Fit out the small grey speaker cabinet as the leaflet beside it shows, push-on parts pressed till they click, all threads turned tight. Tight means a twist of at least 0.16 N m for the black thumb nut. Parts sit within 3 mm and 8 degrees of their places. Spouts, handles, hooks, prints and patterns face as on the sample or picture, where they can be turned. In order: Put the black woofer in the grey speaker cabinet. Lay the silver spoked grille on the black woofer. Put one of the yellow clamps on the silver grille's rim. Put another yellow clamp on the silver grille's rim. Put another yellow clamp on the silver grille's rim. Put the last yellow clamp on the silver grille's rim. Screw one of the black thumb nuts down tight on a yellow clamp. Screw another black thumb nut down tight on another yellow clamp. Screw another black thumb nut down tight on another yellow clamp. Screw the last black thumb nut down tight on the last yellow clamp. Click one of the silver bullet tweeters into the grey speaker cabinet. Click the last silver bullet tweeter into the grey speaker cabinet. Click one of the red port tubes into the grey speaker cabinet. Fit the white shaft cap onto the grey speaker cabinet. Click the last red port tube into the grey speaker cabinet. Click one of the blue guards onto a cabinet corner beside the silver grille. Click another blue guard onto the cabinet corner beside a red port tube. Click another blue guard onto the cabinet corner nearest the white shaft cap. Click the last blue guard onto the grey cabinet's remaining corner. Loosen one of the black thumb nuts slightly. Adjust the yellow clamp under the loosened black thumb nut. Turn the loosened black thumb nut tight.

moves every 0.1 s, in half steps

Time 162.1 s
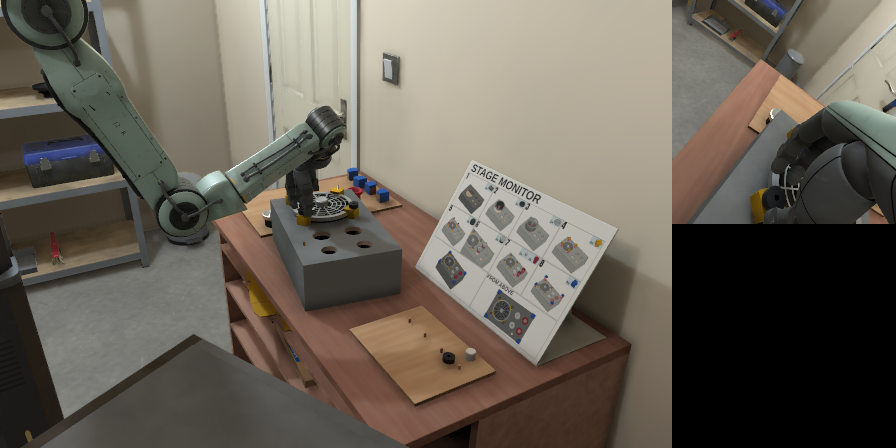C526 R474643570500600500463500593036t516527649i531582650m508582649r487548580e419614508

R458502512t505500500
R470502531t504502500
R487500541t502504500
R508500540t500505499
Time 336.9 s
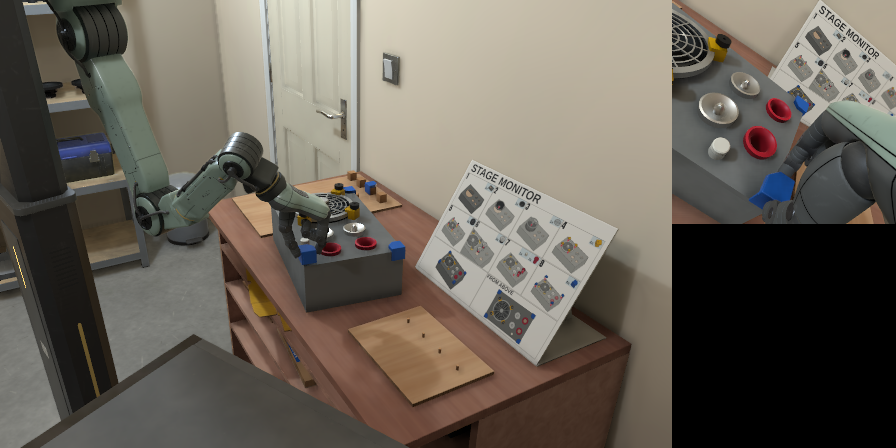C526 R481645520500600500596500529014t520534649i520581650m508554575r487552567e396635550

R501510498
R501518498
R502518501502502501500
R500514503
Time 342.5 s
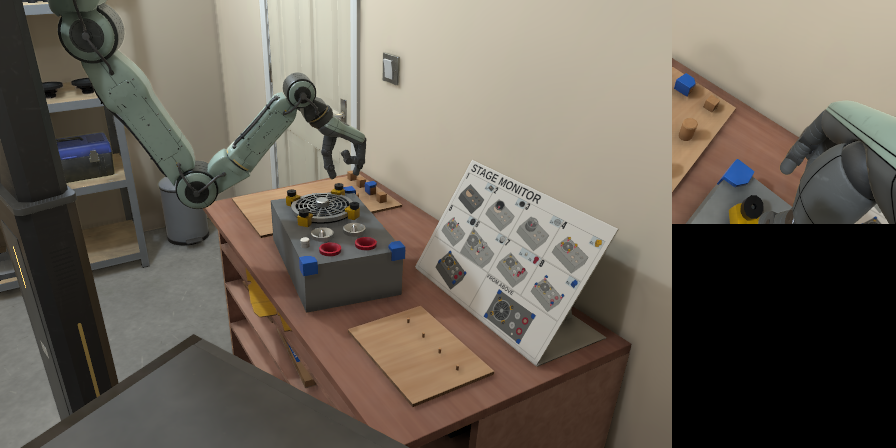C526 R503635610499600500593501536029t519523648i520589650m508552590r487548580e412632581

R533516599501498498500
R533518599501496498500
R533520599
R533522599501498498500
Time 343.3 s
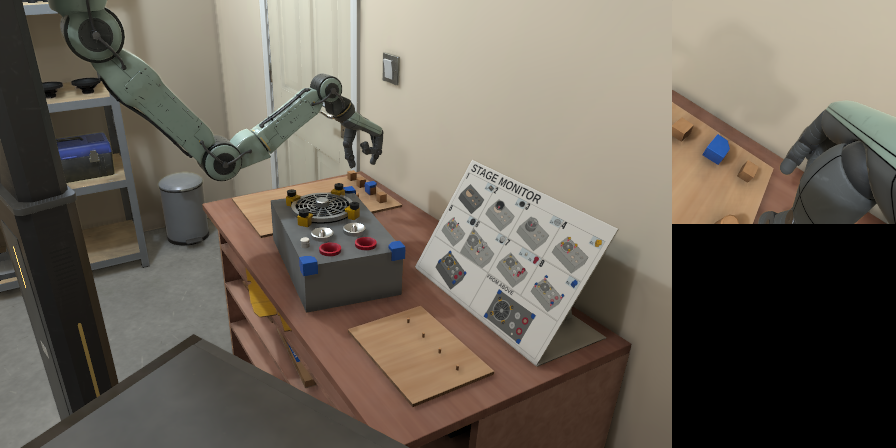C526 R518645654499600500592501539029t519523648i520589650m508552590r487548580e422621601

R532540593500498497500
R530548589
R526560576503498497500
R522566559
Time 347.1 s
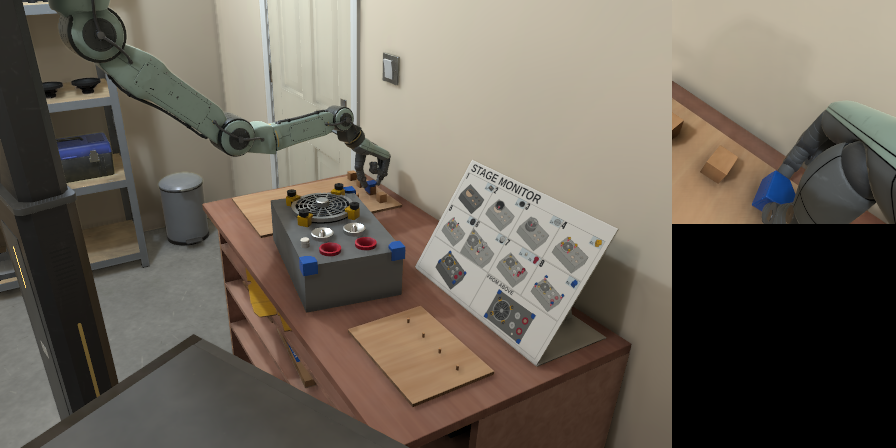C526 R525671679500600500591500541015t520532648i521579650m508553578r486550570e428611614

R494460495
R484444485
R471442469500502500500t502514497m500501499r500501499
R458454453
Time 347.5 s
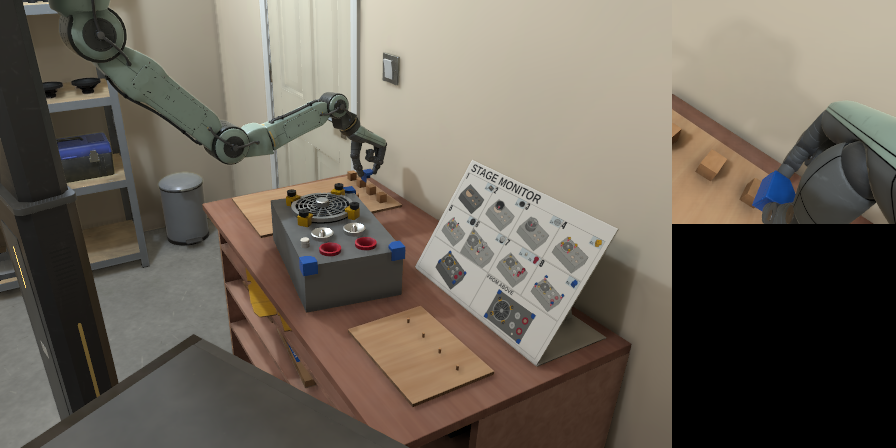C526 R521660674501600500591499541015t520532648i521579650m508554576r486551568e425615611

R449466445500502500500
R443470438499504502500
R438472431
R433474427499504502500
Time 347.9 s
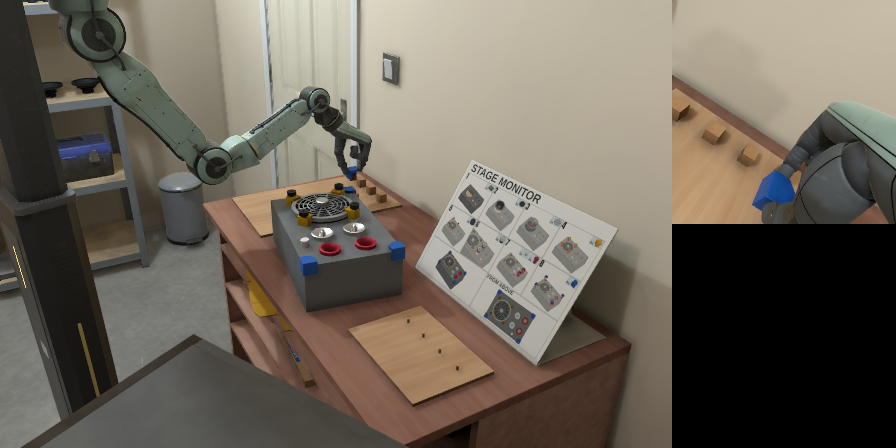C526 R508653660501600501592499539015t520532648i521579650m508554576r486551567e414626602

R431474426500504503500
R433476427499504504500
R433478427497504503500
R433480427497504503500
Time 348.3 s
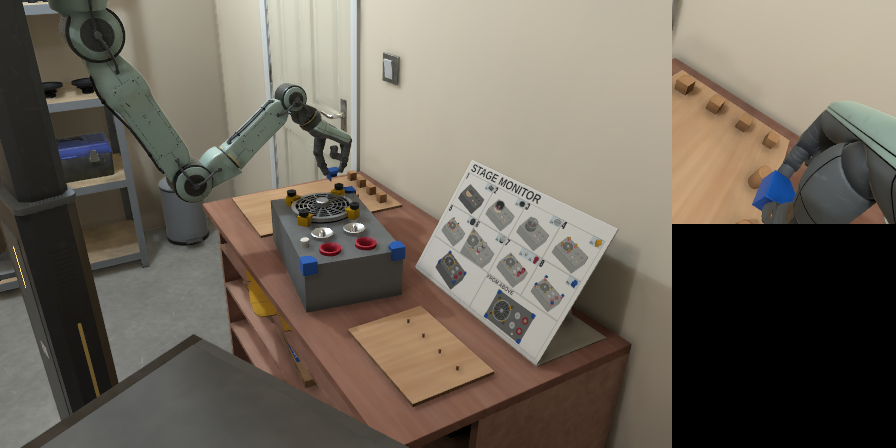C526 R493647644501600501593499536015t520532648i521579650m508554576r486551567e403633593

R430480427499504502500
R431482426499504502500
R431484426497504503500
R431484426497504503500
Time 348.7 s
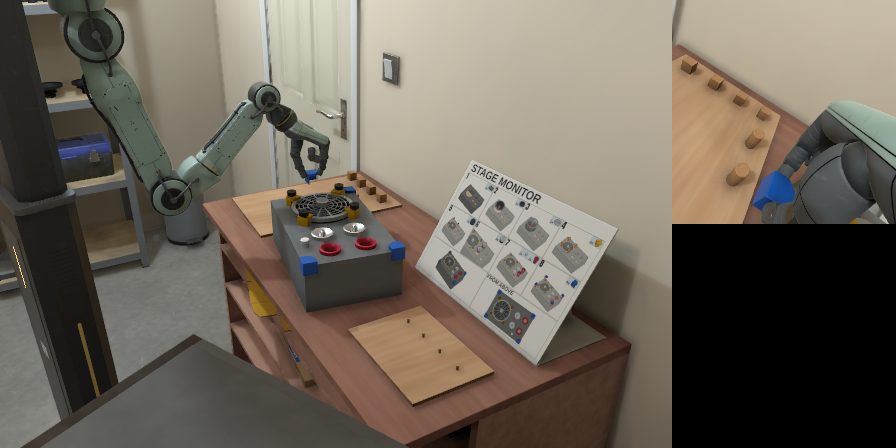C526 R478643628501600501594499533015t520532648i521579650m508554576r486551567e391639584

R431486426499504502500
R431490426499504502500
R431494426497504503500
R435500428
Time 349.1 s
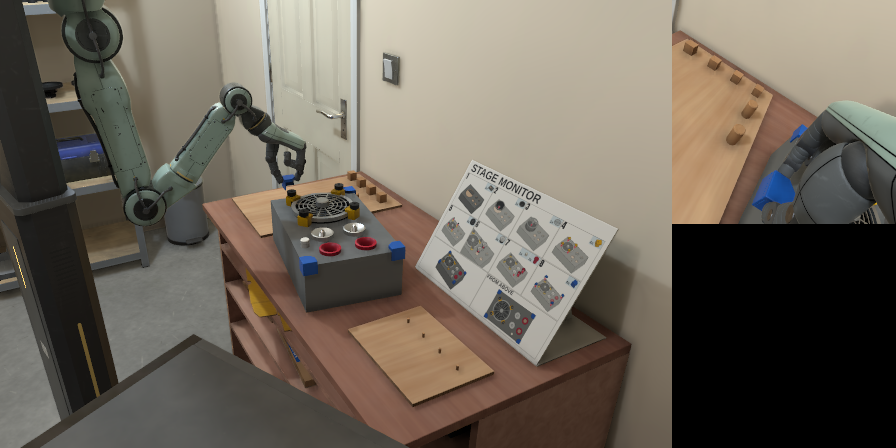C526 R463641612501600501595499530015t520532648i521579650m508554576r486551567e377641576

R441506436499502502500
R460518457499502502500
R481524479
R495518493
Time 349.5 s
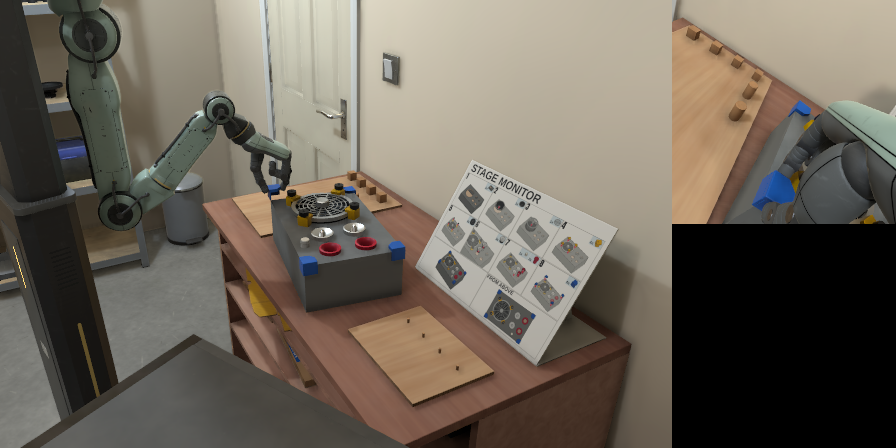C526 R455644604501600500596499529015t520532648i521579650m508554576r486551567e365642571

hold
hold
hold
R497510500500502500500
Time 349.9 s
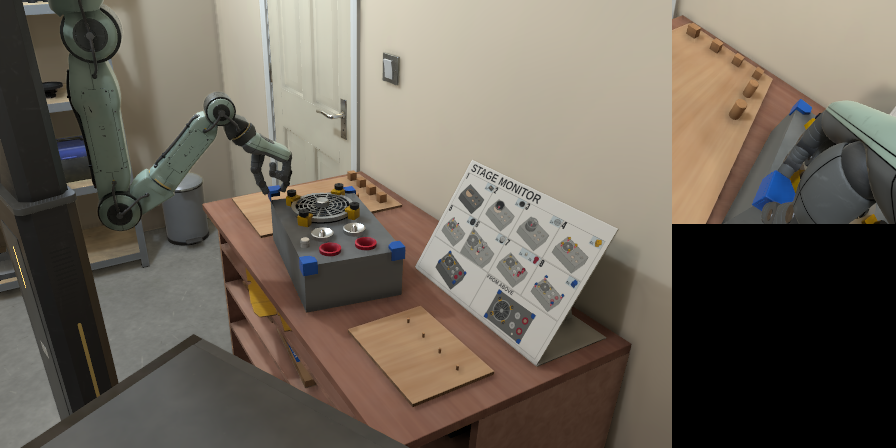C526 R456645604500600500596500529015t520532648i521579650m508554576r486551567e364642571

R497520500
R500520500
R504514498498502499500
R504512498
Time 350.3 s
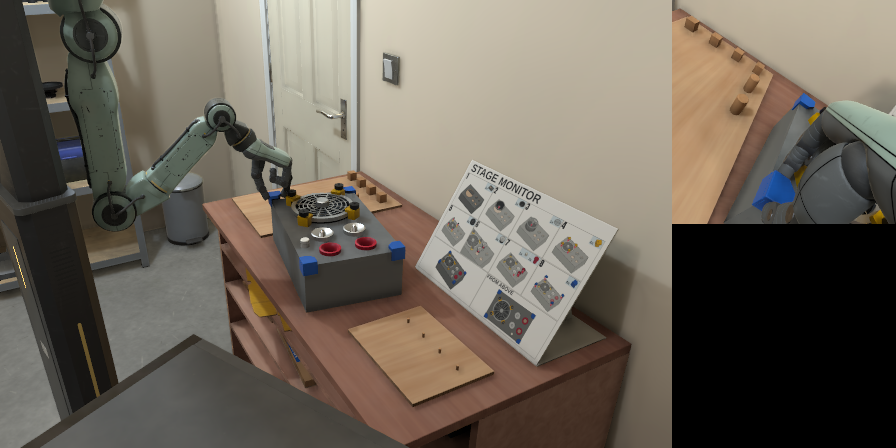C526 R456649604501600499596500528015t520532648i521579650m508554576r486551567e361642570

R504510498
R503506497
hold
hold
hold
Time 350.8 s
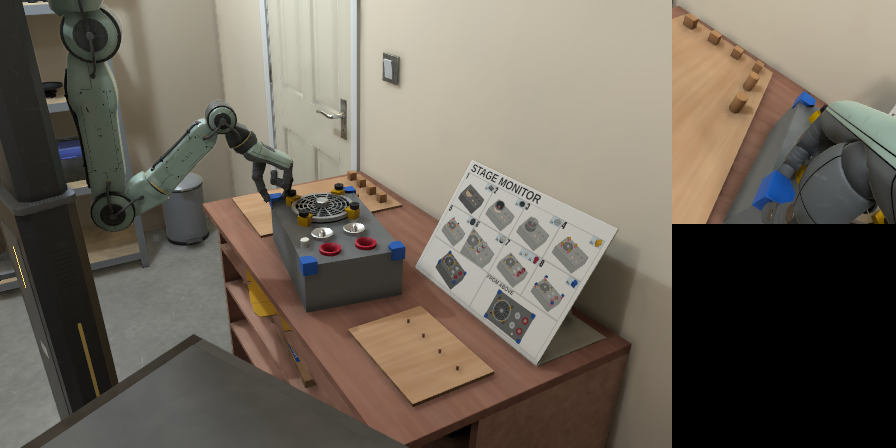C526 R456650603501600499596500528015t520532648i521579650m508554576r486551567e361642570

Rt501507498i500493498
R500498500t500501500i500500501
Rt500499500i500501500
hold
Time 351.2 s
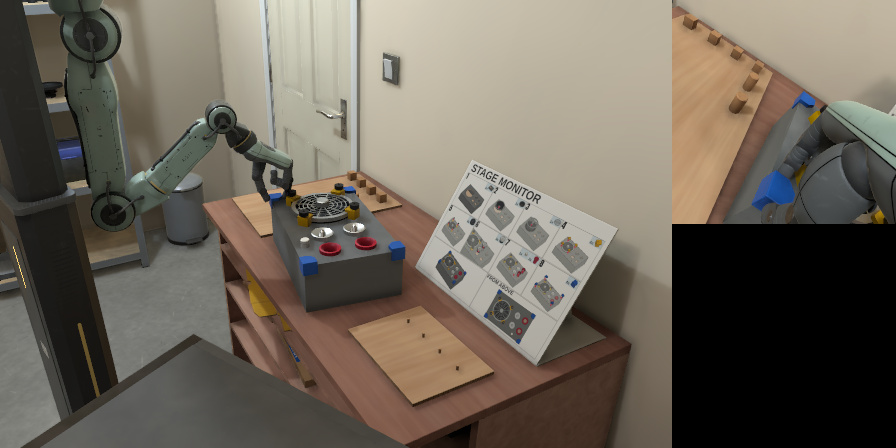C526 R456650603501600499596499528018t520531648i520581650m508554576r486551567e361642570

Rt500499500i500500499
Rt500499500i500501500
Rt500495500i500505500m500500501r500500501
Rt500494500i499506500m500499506r500498506
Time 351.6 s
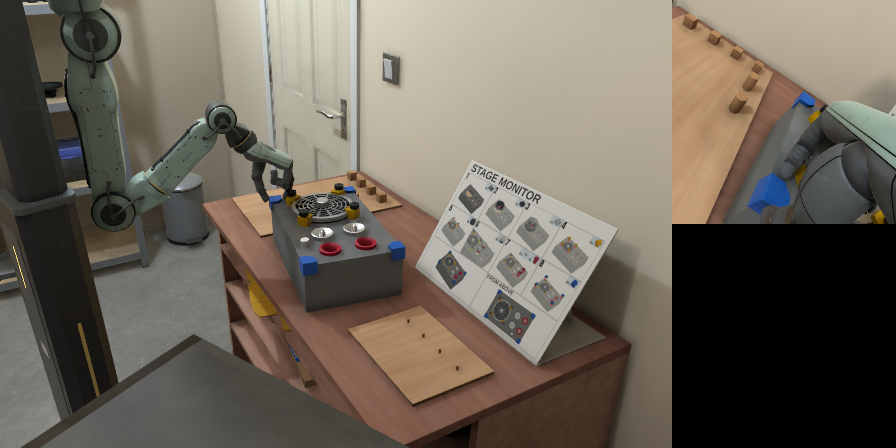C526 R456650603501600499596500527023t520528648i520584650m508554577r486551568e361642570

R500494500t500496500m500500507r500499506
R498486499m500500507r500499507
R490482497500498500500m500500506r500499506
R479484494500496500500m500500503r500498505
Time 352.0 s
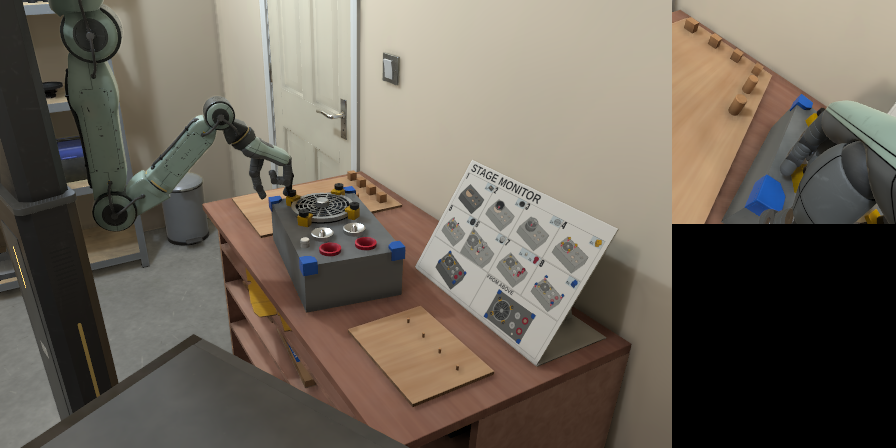C526 R455647603501600499596499529027t520525648i520588650m508553586r487549577e361642570

R468490489499494502500m500500503r500499503
R462498487499492502500
R473506488
R488514490502496501500m500499502
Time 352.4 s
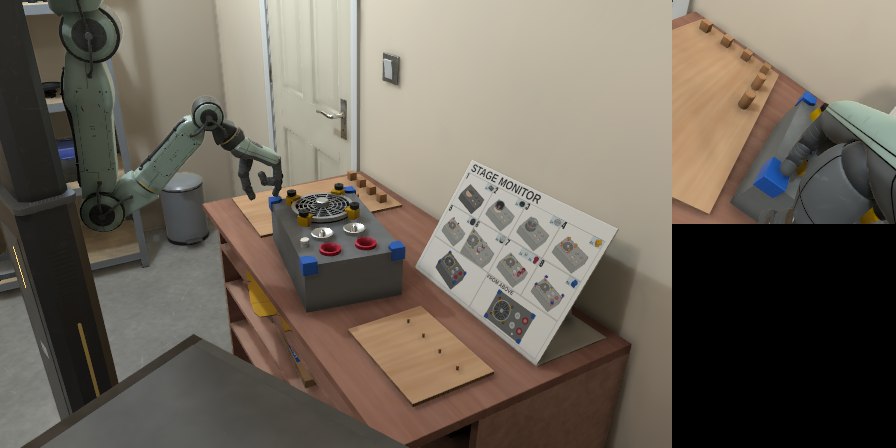C526 R448647600501600499595500533027t520525648i520588650m508553588r486548579e355641569

R498518493
R507520495500500500500
R505526497
R501532496
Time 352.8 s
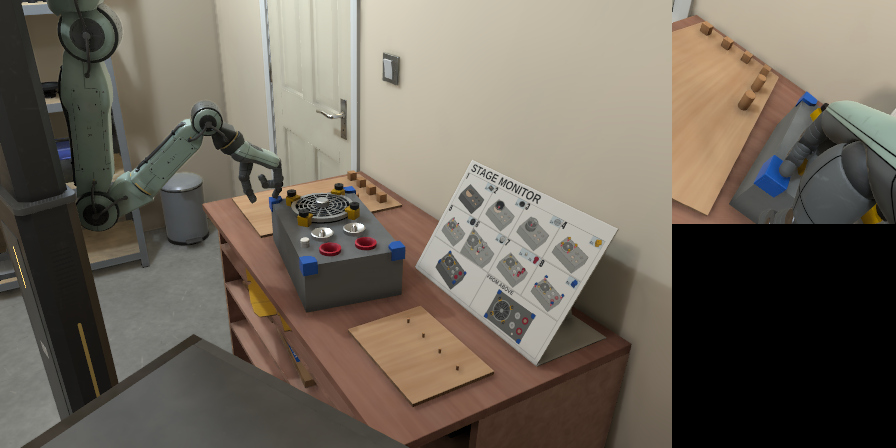C526 R449648600503600501594497534025t520525648i520585649m508552589r486548579e352641569

R498532496i499503501
hold
Ri499504502
Ri498505502
R500528497
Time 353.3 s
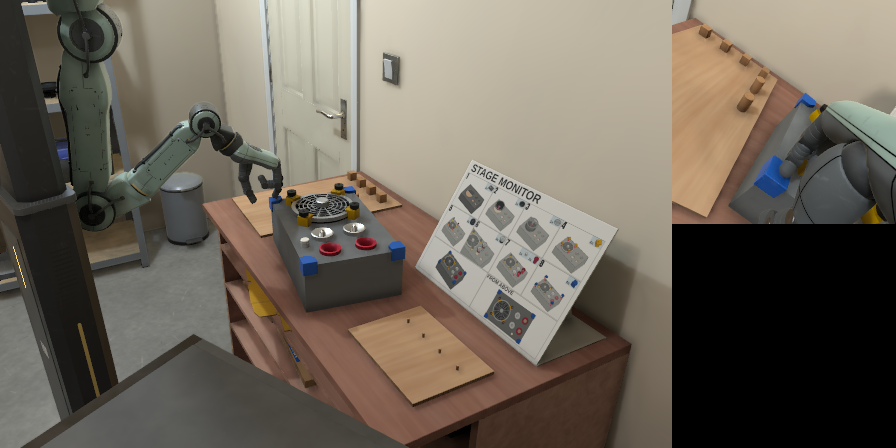C526 R449648600505600502594495534025t520525648i520585649m508552589r486548579e351640568

R500512497i498506502
R502494501t500498500i498509502
R514476527496498507500t500495500i499512501
R523460560499496504500t500491500i500511499
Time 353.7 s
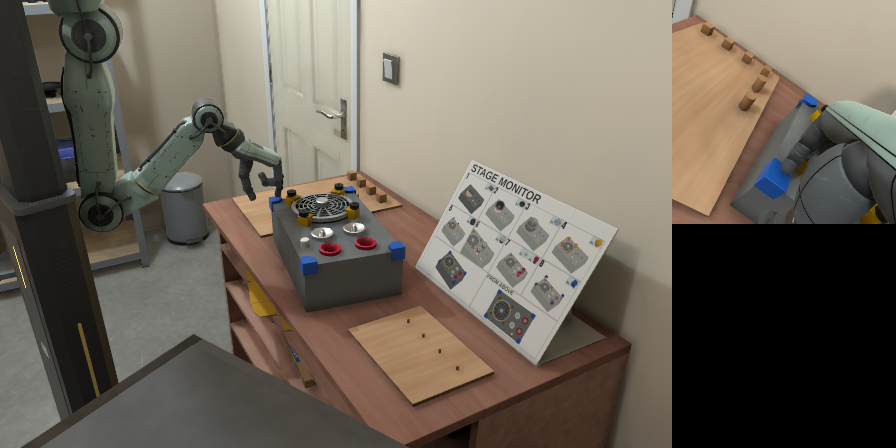C526 R450646602501600500594499534031t519523648i518594651m508552589r486548579e357641569

R525458583497494503500t500491500i501505499
R528464595499492502500i501501499
R531470598502492501500
R531470598502492501500
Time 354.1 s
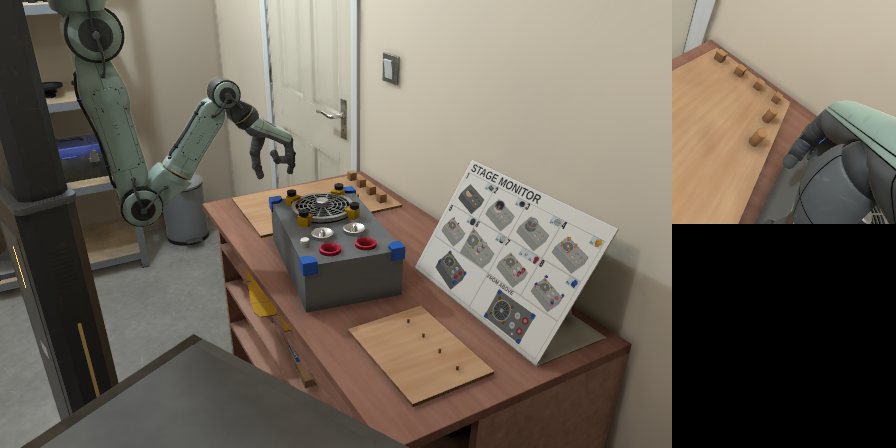C526 R456638622500600499592500539042t519514648i519599650m508552589r486548579e377641577

R530470597502490501500
R530470597503490500500
R529472591503492500500
R527472584501494498500
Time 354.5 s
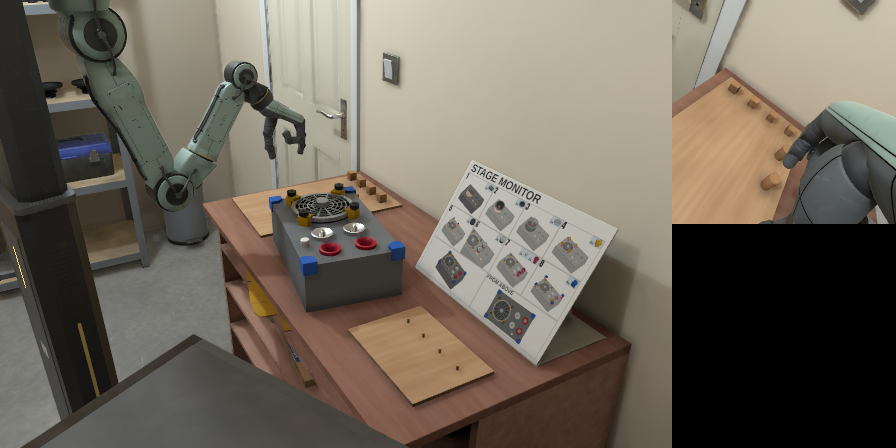C526 R462631643499600499589501545043t520514648i520599650m508552589r486548579e392637591

R521478563501496498500
R513486541503496500500
R505494519
R502498504
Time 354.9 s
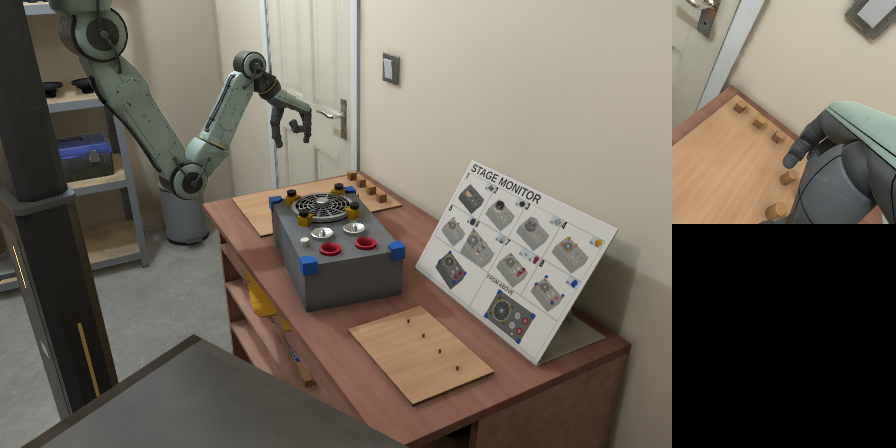C526 R465628653499600500588501548043t520514648i520599650m508552589r486548579e398634598

hold
hold
hold
hold
Rt500499500i500501500m500500501
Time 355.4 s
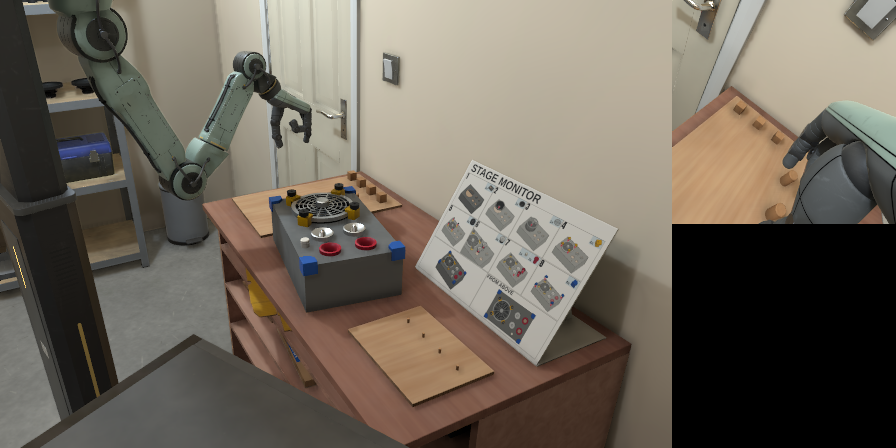C526 R466628653500600500588500548043t520514648i520599650m508552589r486548579e397634597

Rt500494501i502508501m499501513
Rt500484501i506516501m498512537
Rt500478500i509522500m499546554
Rt500481498i507513499m501562543
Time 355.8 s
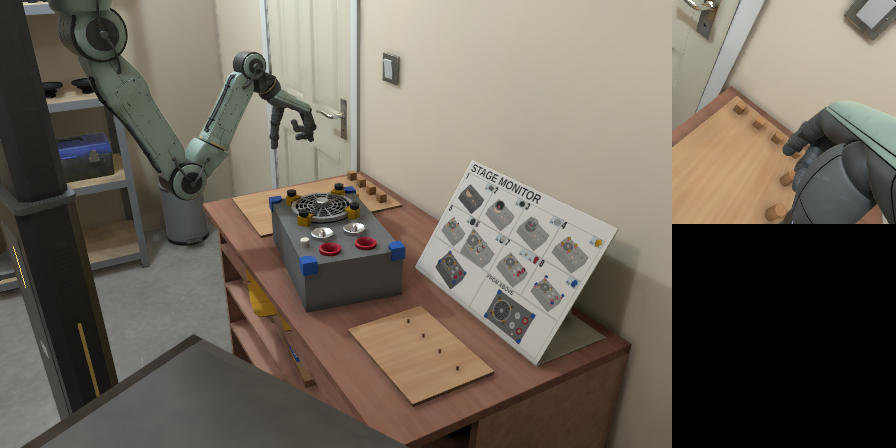C526 R466628653500600500588500548088t519494649i527621651m506581641r486548579e397634597

Rt500489498i505509498m502551519
Rm501528502
Rm500514500
Rm500508500
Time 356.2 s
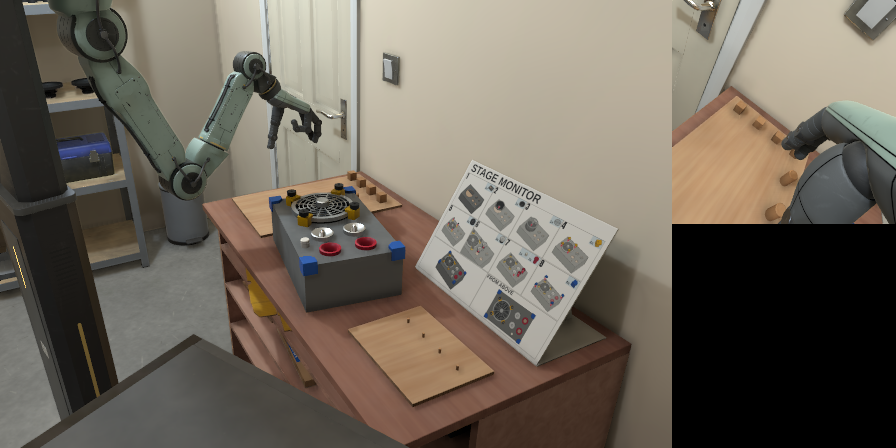C526 R466628653500600500588500548115t519487647i530623650m508624650r486548579e397634597

hold
R500494500e500494500
R500480500e500480500
R500466500e500466500
